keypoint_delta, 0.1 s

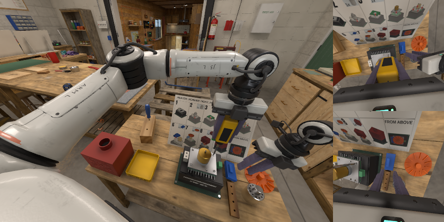R 327 468 218, -27 96 8, 92 29 -28, 34. L 208 330 271, 0 100 0, 96 0 -29, 42. Base. Camera 577, 0 61 79, 100 0 0

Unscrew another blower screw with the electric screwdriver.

R501500501499501500499501500 L500509501491499501510499496 B500500500
